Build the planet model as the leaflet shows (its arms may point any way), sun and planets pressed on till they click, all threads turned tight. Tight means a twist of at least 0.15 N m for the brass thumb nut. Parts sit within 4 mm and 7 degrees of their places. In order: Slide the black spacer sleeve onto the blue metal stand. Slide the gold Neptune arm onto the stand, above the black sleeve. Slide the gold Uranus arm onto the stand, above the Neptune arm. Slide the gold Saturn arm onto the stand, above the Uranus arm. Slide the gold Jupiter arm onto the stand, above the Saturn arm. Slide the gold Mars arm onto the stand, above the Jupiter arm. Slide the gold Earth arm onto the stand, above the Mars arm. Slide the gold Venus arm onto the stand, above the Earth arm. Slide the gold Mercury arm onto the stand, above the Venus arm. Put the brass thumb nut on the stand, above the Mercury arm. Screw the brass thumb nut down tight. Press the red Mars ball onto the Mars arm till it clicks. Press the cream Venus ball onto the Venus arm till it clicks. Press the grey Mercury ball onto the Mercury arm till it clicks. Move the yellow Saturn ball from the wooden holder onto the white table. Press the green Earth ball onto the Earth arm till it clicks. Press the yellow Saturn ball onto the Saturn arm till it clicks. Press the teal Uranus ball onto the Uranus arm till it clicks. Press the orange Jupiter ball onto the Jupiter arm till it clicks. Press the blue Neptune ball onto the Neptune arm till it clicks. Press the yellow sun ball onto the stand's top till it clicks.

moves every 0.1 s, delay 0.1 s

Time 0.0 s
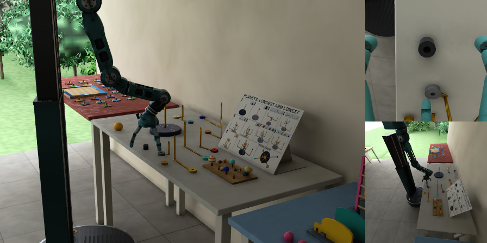C516 R459683782500600500599500515148t500416653i573542653m427542653e417599774

hold
R499500503500496499500t500506500i495497500m505497500
R498500507501490498500t500512500i490494500m510494500
R496500512502483497500t500511500i490494500m510494500
R494500516502477497500t500509500i491495500m509495500
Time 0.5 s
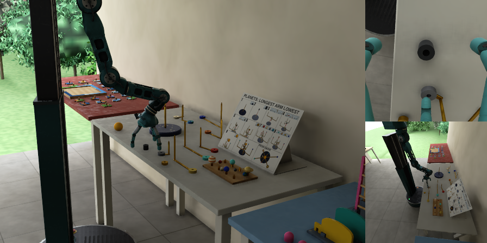C516 R458683784503600501596497528131t500426653i564537653m436537653e414599775

R491498521503469496500t500506500i491495500m509495500
R486497524503462496500t500505500i491495500m509495500
R483496525502458496500t500505500i491495500m509495500
R481495523501456497500t500507500i491495500m509495500
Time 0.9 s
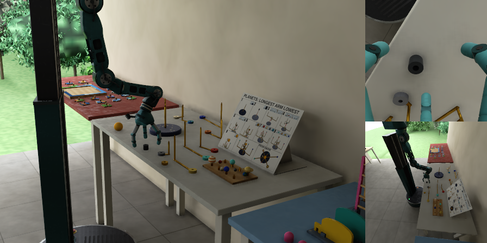C516 R453682794506600507568491573110t500434653i554531653m446531653e406601776

R479493519500456499500t500508500i491495500m510495500
R478492515500457499500t500508500i490494500m510494500
R478491512498457499500t500508500i490494500m510494500
R478490508496457500500t500508500i490494500m510494500
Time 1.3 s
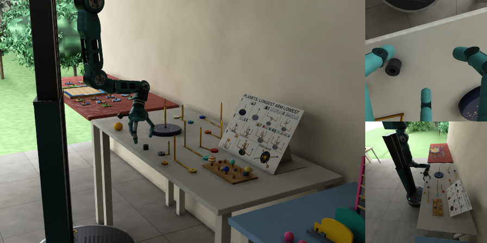C516 R444678802503600508509492599087t500443653i543525653m458524653e398601772

R479488505495457500500t500508500i490494500m510494500
R481486503494458500500t500508500i489494500m511494500
R490482498495471500500t500511500i489494500m510494500
R503477492498492500500t500512500i495497500m505497500
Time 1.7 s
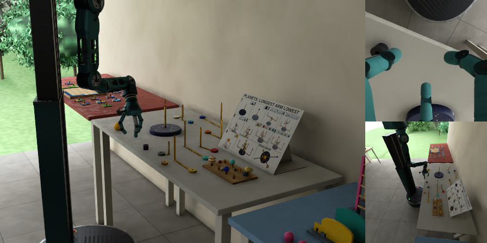C516 R437673803500600501457499590065t500452653i532519653m468518653e394601766

R519481483500509500500t500513500i496498500m504498500
R533493475500518500500t500506499i498499499m502499499
R537504472500519500500t500509497i486492495m514492495
R534510474500517500500t500503500i499499500m501499500
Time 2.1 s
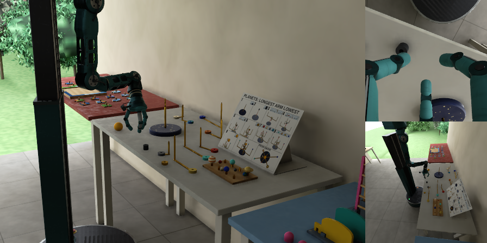C516 R448668793499600501472499596044t500466652i525514652m475514652e393601768

R524514482499513499500t500506499i494496498m506496498
R512516491499508499500t500515495i486492493m514492493
R503513497499504499500t500501500i504502501m496502501
R500506499t500497502
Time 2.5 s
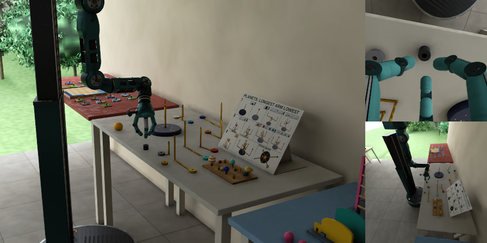C516 R454674788500600500485500599020t500478649i514508648m486508648e397601771

hold
R500500500
hold
R501506500
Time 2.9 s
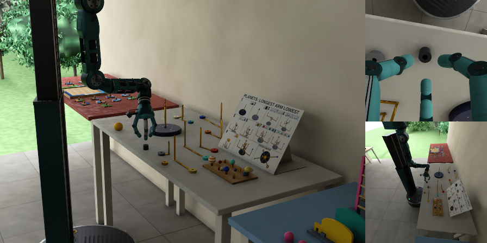C516 R454674788500600500485500599042t500470652i525515652m475515652e397601771

R501516499
R501522499
R501524499
R501522500
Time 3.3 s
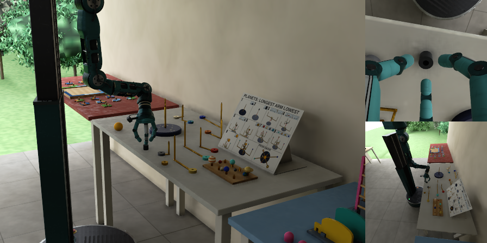C516 R455683787500600500485500599043t500470653i526515652m474515652e400601773

R500517500
R499511500
hold
hold
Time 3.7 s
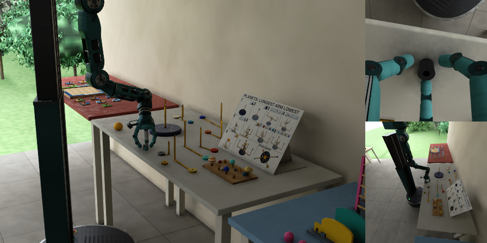C516 R455688787500600500485500599043t500470653i526515652m474515652e401601774

Rt500501500
Rt500506500i495497500m505497500
Rt500512500i490494500m510494500
Rt500512500i490494500m510494500
Rt500503499i497498499m503498499
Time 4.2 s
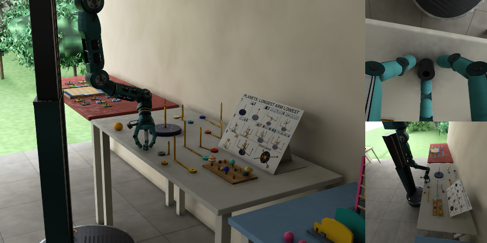C516 R455688787500600500485500599029t500478653i520512653m480512653e401601774

Rt500506498i493496497m507496497
Rt500509496i488493494m512493494
Rt500511495i487492493m513492493
hold
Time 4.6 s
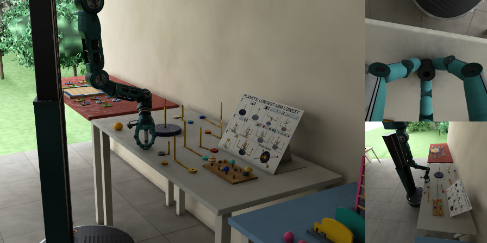C516 R455688787500600500485500599021t500482652i516510652m483510652e401601774

R501494500i488493494m512493494
R501486500501500501500t500509496
R502476505501497501500
R503466513500492500500
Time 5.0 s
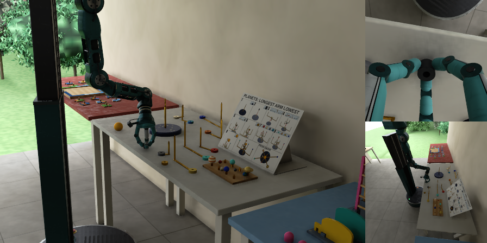C516 R455685788500600500485500599020t500482652i516509651m484509651e401601773

R506463524500487500500
R510465534500482500500
R513467540500478500500
R513468543500475500500
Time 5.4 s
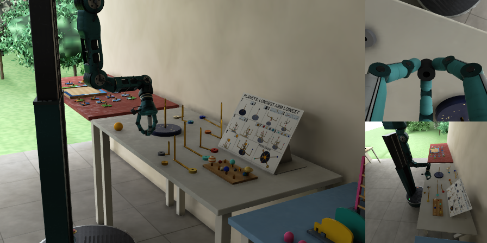C516 R458668799500600500463500593020t500482652i516509651m484509651e402601775

R513468544500474500500
R513469544500473500500
R513469543500471500500
R513469543501471500500
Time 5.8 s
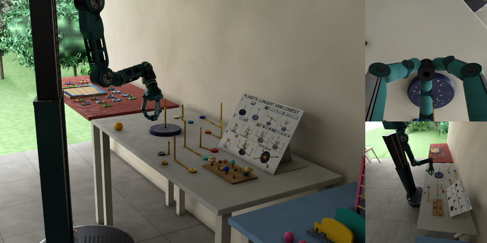C516 R464655818500600500430500572020t500482652i516509651m484509651e408600783

R513469543501472500500
R512469543500472500500
R512469543500474500500
R513469543501476500500
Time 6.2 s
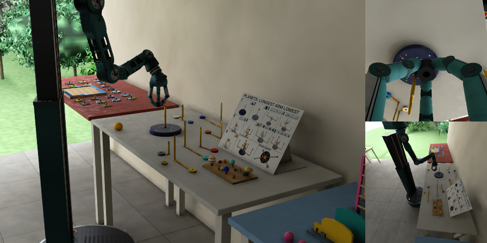C516 R470641836500600499407500537020t500482652i516509651m484509651e415596794

R512472542501479501500
R511478539500483500500
R509489530500488500500
R506502520501492500500
